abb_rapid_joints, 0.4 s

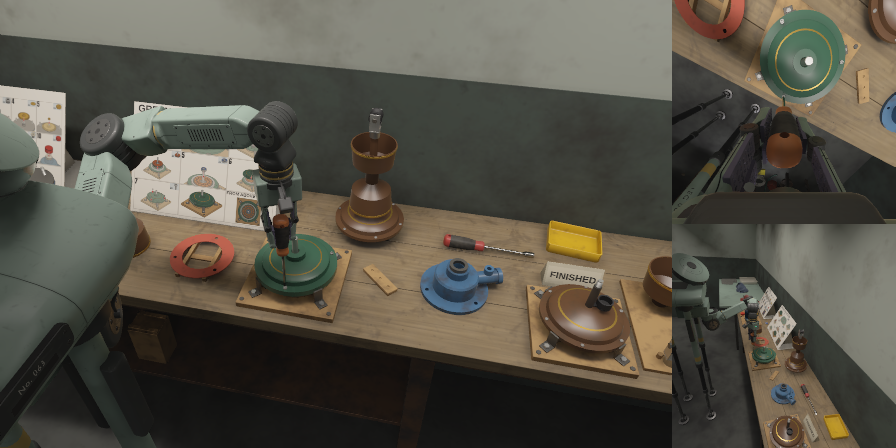R joints -22 107 66 114 64 104 52, 530 -250 229, 0 0 -100, 49 -87 0, 31. Torso joints 594. Base. Camera -224 -529 934, 74 16 -65, 22 -98 1
MoveAbsJ [-21.8,107.4,65.8,114.0,63.7,103.8,51.6], vmax, fine, tool0;
g_MoveTo 30.5;
Set_torso [594.5];
Set_base [0.0,0.0,0.0];

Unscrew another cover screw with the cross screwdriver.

MoveAbsJ [-21.6,107.1,65.5,114.0,63.5,104.4,109.0], vmax, fine, tool0;
g_MoveTo 21.3;
Set_base [0.0,-0.2,0.0];
